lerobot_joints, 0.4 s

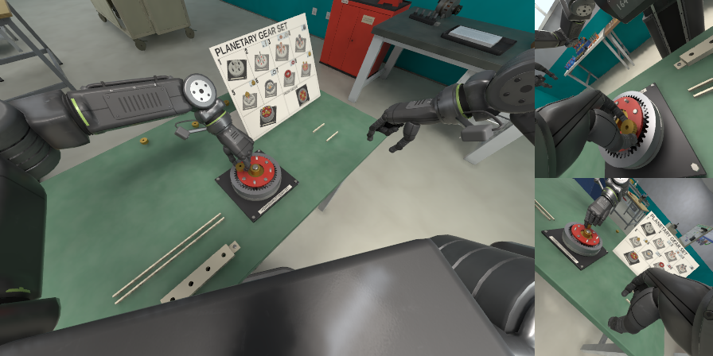R joints 125 106 -103 133 101 -74 -6, 352 -341 181, 1 0 -100, 82 58 1, 25, tips 12 13 105, 12 66 106, 5 36 62, -9 33 55, -18 33 50. L joints 96 23 -102 91 131 -68 -77, 430 -8 84, 0 0 -100, 69 72 0, 12, tips 13 -21 105, 13 -55 104, 5 -37 53, -9 -36 47, -18 -35 42. Torso joints 648. Base. Head -13 57. Camera 122 -17 485, 53 -12 -84, -22 -98 0
{"right_j1.pos": 124.5, "right_j2.pos": 106.2, "right_j3.pos": -102.8, "right_j4.pos": 133.0, "right_j5.pos": 100.9, "right_j6.pos": -74.0, "right_j7.pos": -5.8, "right_grip.pos": 31, "right_thumb_x.pos": 12.5, "right_thumb_y.pos": 13.4, "right_thumb_z.pos": 104.6, "right_index_x.pos": 12.4, "right_index_y.pos": 65.8, "right_index_z.pos": 105.7, "right_middle_x.pos": 5.1, "right_middle_y.pos": 36.2, "right_middle_z.pos": 62.1, "right_ring_x.pos": -8.7, "right_ring_y.pos": 33.5, "right_ring_z.pos": 55.3, "right_little_x.pos": -18.1, "right_little_y.pos": 32.9, "right_little_z.pos": 50.2, "left_j1.pos": 95.7, "left_j2.pos": 23.5, "left_j3.pos": -102.2, "left_j4.pos": 91.1, "left_j5.pos": 131.3, "left_j6.pos": -68.1, "left_j7.pos": -77.4, "left_grip.pos": 15, "left_thumb_x.pos": 12.7, "left_thumb_y.pos": -21.3, "left_thumb_z.pos": 104.6, "left_index_x.pos": 12.7, "left_index_y.pos": -55.1, "left_index_z.pos": 104.5, "left_middle_x.pos": 5.0, "left_middle_y.pos": -37.4, "left_middle_z.pos": 53.0, "left_ring_x.pos": -8.6, "left_ring_y.pos": -35.8, "left_ring_z.pos": 47.0, "left_little_x.pos": -18.4, "left_little_y.pos": -35.4, "left_little_z.pos": 42.3, "t1.pos": 647.8, "forward.pos": 0.0, "left.pos": 0.0, "turn_left.pos": 0.0, "pan.pos": -12.5, "tilt.pos": 56.9}

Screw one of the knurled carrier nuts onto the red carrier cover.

{"right_j1.pos": 124.5, "right_j2.pos": 106.2, "right_j3.pos": -103.0, "right_j4.pos": 132.9, "right_j5.pos": 100.9, "right_j6.pos": -73.8, "right_j7.pos": -6.0, "right_grip.pos": 31, "right_thumb_x.pos": 12.6, "right_thumb_y.pos": 13.4, "right_thumb_z.pos": 104.6, "right_index_x.pos": 12.4, "right_index_y.pos": 65.9, "right_index_z.pos": 105.7, "right_middle_x.pos": 4.8, "right_middle_y.pos": 36.8, "right_middle_z.pos": 61.7, "right_ring_x.pos": -8.7, "right_ring_y.pos": 33.5, "right_ring_z.pos": 55.3, "right_little_x.pos": -17.9, "right_little_y.pos": 32.9, "right_little_z.pos": 50.3, "left_j1.pos": 111.5, "left_j2.pos": 29.6, "left_j3.pos": -120.5, "left_j4.pos": 112.0, "left_j5.pos": 113.5, "left_j6.pos": -30.0, "left_j7.pos": -19.0, "left_grip.pos": 20, "left_thumb_x.pos": 13.9, "left_thumb_y.pos": -19.3, "left_thumb_z.pos": 104.9, "left_index_x.pos": 12.7, "left_index_y.pos": -58.5, "left_index_z.pos": 104.7, "left_middle_x.pos": 5.0, "left_middle_y.pos": -37.5, "left_middle_z.pos": 53.0, "left_ring_x.pos": -8.9, "left_ring_y.pos": -35.1, "left_ring_z.pos": 47.0, "left_little_x.pos": -18.1, "left_little_y.pos": -35.4, "left_little_z.pos": 42.2, "t1.pos": 648.6, "forward.pos": 0.0, "left.pos": 0.0, "turn_left.pos": 0.0, "pan.pos": -12.3, "tilt.pos": 56.9}
